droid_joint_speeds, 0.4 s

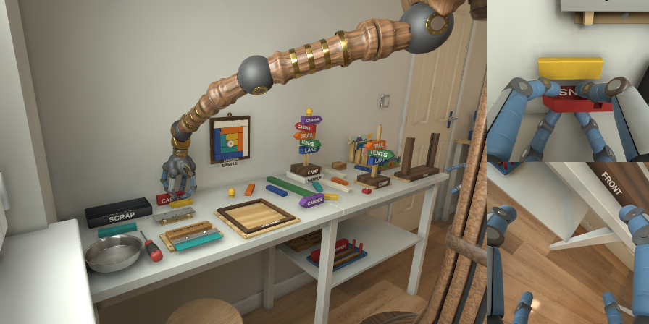R joints 60 -16 15 115 43 -92 14, 324 -540 820, 63 9 -77, 12 -99 -1, 195, tips 0 -110 179, 109 0 179, 0 109 179, -109 0 179. L joints 66 77 -119 46 101 -49 -55, 673 801 855, 18 7 -98, -81 58 -11, 40, tips 0 30 179, 30 1 178, -1 -30 179, -30 -1 179. Torso joints 473. Base. Camera -489 990 1309, 89 -37 -26, -39 -92 1

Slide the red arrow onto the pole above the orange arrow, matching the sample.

[0.00, 0.00, 0.00, -0.01, 0.00, 0.01, -0.01, 0.00, 0.000, 0.000, 0.000, 0.000, 0.000, 0.000, 0.000, 0.000, 0.000, 0.000, 0.000, 0.000, 0.03, 0.07, -0.05, 0.11, 0.03, 0.00, 0.06, 0.89, 0.000, -0.009, -0.005, -0.009, -0.002, -0.005, 0.002, 0.010, -0.005, 0.012, 0.002, -0.007, 0.005, 0.000, 0.000, 0.000]
